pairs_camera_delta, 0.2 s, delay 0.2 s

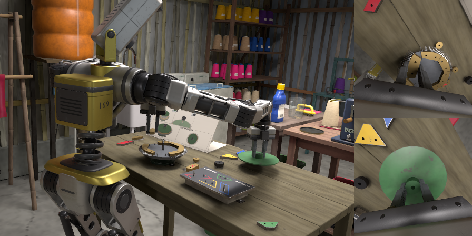R 353 156 1496, -5 97 22, 98 1 20, 34. L -110 51 1561, -6 97 22, 99 8 -8, 25. Base. Camera 534, 6 -97 -22

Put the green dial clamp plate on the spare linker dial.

R: position x=-95 y=-57 z=+16 rotation rx=+0.0 ry=+0.0 rz=+0.2 grip=-10 | L: position x=+0 y=+6 z=+1 rotation rx=-1.7 ry=+29.0 rz=+6.7 grip=-24 | base forward=+0 left=+0 turn_left=+0.0
